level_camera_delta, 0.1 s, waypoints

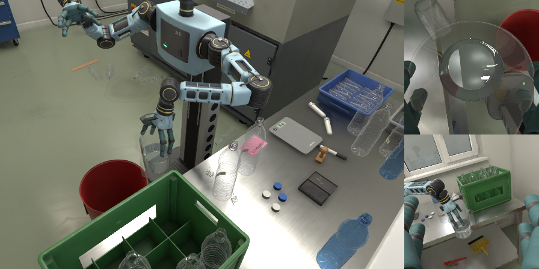R -412 476 1075, 48 7 -88, -87 21 -45, 112, tips 19 -66 131, 19 66 131, -19 66 131, -19 -66 131. L -97 772 778, -20 97 -17, -62 1 79, 112, tips 20 67 129, 19 -68 129, -19 -62 130, -19 62 130. Camera 1834, 7 68 73, 100 -10 0

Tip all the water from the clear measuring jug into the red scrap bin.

R501500501500500500500 L407558541500540501493t499462505i502561501m502552500r502448500
